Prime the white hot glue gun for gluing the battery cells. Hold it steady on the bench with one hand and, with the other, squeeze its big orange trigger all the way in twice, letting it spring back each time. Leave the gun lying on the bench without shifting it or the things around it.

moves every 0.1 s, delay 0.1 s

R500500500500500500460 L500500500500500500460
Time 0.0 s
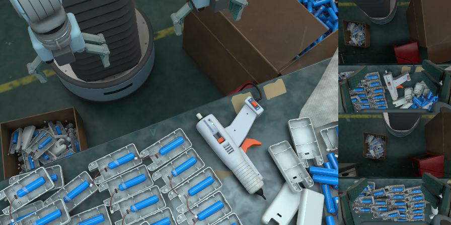C570 R451668333500600500593500538120e418622382 L522665361500600500593500538120e500626414

R506499499499502498460 L503499496498504499460
R515498497498506494460 L507499490495511497460
R527497495497511488460 L513497482492521493460
R539495494497515483460 L519495474489530489460
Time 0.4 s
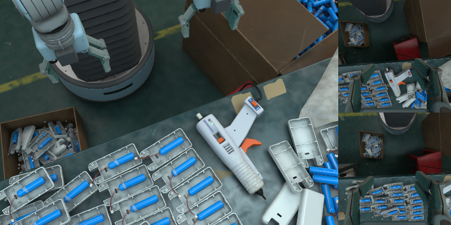C570 R458667332509600497595493530077e418621382 L525665357504600494597497522073e500625413

R546491494498518479460 L523491469488536485460
R549487494499520477460 L524488467489538482469
R549483494501521476460 L525486467490538479500
R548480495504522475477 L525483468491537477500
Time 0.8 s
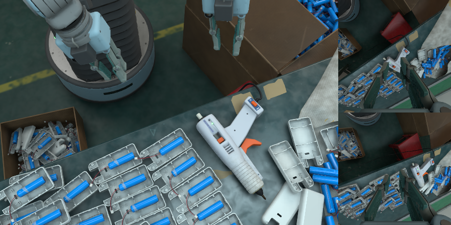C570 R478662330536593490593464502002e420619383 L535661343518595473592474471022e501621413

R547476496506522474500 L524480469492537475500
R545473496508522473500 L524477470493536472500
R542471496511521473500 L523476472495534470500
R541469497513521473500 L522473473496534468500
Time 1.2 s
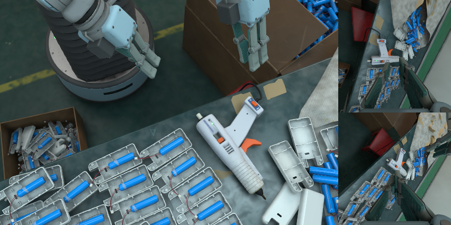C570 R496652328563576485570435469000e422616384 L544652331532582452550442435022e502617413

R537467497514521473500 L520471474498532466500
R533466496516521473500 L519470476499530464500
R529465495518519473500 L517468478500528463500
R527463495520519472500 L516465479501527460500
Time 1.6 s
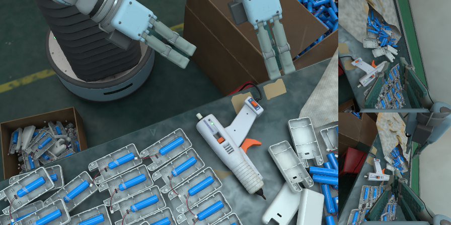C570 R511638327582553478529428437000e424614385 L553640321543562435484434427022e503615413

R522463494521518472500 L514465481502524460500
R519464493522517472500 L512464483503522458500
R515466492523516473500 L510464485503519458500
R511469492522514475500 L508466488503515461500
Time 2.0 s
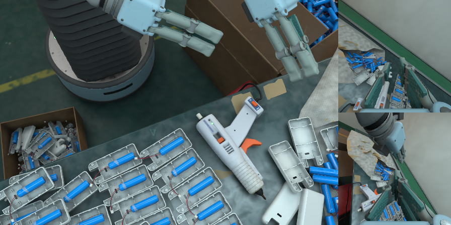C570 R519623324591528469486451414000e426612386 L558625314549538422430464438022e504612413

R507475493517511479500 L505472491503511468500
R504483495512508485500 L503480494502507477500
R501491497507505491500 L502488497501504487500
R500496498503502496500 L501496499500502495500
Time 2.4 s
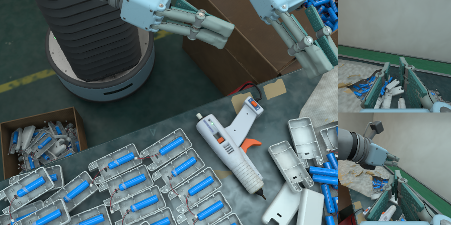C570 R521615322591514462466474410000e427613387 L559616311551524417416494447022e505610413

L500499500
hold
hold
hold
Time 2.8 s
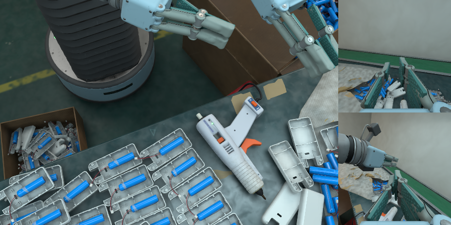C570 R521615322591513461466475410000e427612387 L559616311550523417415495447022e505610413

R500501501 L499501500
R500503501e500504500 L499503500e500504500
R500507500e500507500 L500507500e500508500
R500511500e500512500 L500512500e500512500
R500515500e500515500 L500515500e500516500
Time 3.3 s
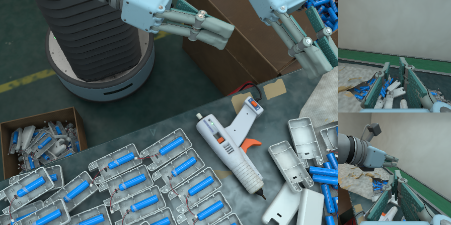C570 R521618322591513461466475410000e427616387 L559619311550523417415495447022e505614413

R500518500e500518500 L500517500e500518500
R499521500e500522500 L500521501e500522500
R499523500e500522500 L500523501e500523500
R500521500e500518500 L500521500e500519500
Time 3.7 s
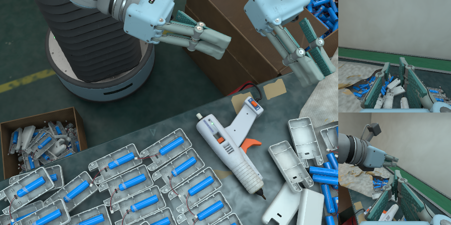C570 R521626322591513461466474410000e427624387 L559627311550523417415495447022e505622413

R500522500e500520500 L500521500e500520500
R500522500e500522500 L499522500e500522500
R500520500e500522500 L499520500e500522500
R500522500e500522500 L500522500e500522500
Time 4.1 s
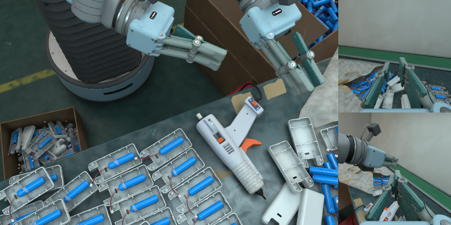C570 R521636322591513461466474410000e427633387 L559637311550523417415495447022e505632413

R500522501e500523500 L500522500e500522500
R500522500e500523500 L500522500e500523500
R499523500e500524499 L499523501e500524500
R499520500e500520500 L500519500e500520500
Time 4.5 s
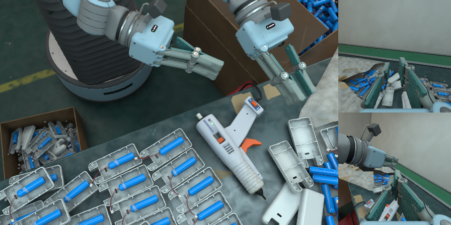C570 R521646322591513461466474410000e427643387 L559647311550523417415495447022e505642413

R500518500e500519500 L500518500e500518500
R500520501e500520500 L500520501e500522499
R500519501e500520500 L500519501e500520500
R500517500e500517500 L500517500e500516500
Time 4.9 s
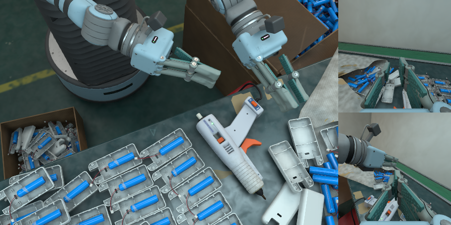C570 R521654322591513462466475410000e427652387 L559655311550523417415495447022e505650413

R500517500e500517500 L499518500e500517500
R499519500e500519500 L499519500e500519500
R500518500e500518500 L500517500e500518500
R500520500e500520500 L500520500e500520500
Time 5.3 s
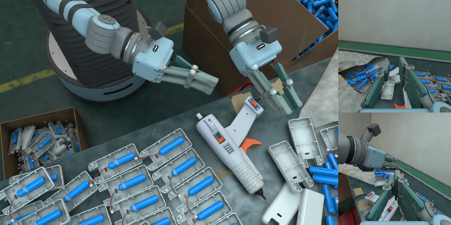C570 R521662322591513461466474410000e427659387 L559663311550523417415495447022e505657413

R500522500e500522500 L500522500e500522500
R500523500e500524500 L500523500e500524500
R500522500e500523500 L500522500e500523500
R500522501e500523500 L500523501e500523500
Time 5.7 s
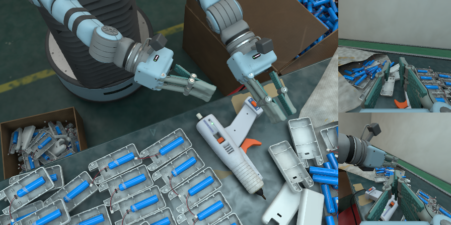C570 R521671322591513461466474410000e427669387 L559672311550523417415495447022e505667413

R499520500e500520500 L500520500e500520500
R499518500e500519500 L499517500e500518500
R500517500e500518500 L499517500e500518500
R500519501e500519500 L500519500e500520500
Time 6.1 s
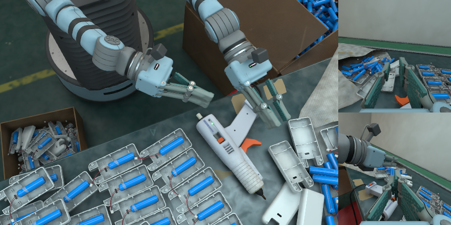C570 R521680322591513461466474410000e427677387 L559681311550523417415495447022e505675413

R500519500e500519500 L500519501e500519500
R500517500e500517500 L500517500e500517500
R500517500e500517500 L500517500e500517500
R500519500e500520500 L500519500e500520500
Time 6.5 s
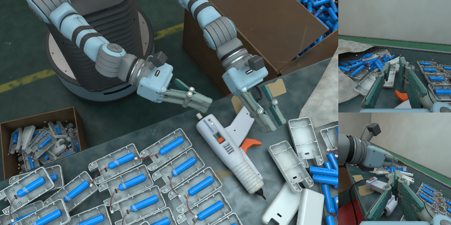C570 R521688322591513461466474410000e427685387 L559689311550523417415495447022e505683413

R500521500e500522500 L500521500e500522500
R500520500e500523500 L500520500e500522500
R499517500e500521500 L499517500e500520500
R499514501e500517499 L499513500e500516499
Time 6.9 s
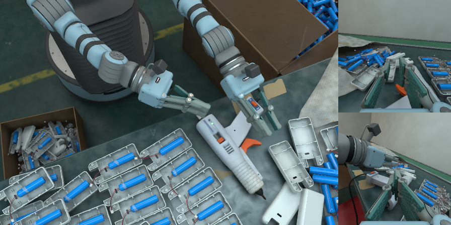C570 R521696322591513461466475410000e427694387 L559698311550523417415495447022e505693413

R500510500e500510500 L500509500e500510500
R500507501 L500507501
hold
hold
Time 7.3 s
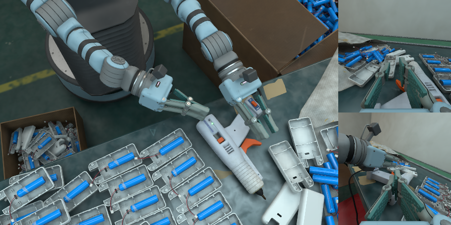C570 R521700322591513462466475410000e427698387 L559701311550523417415495447022e505696413

hold
hold
R500502499
R500511499500500501500
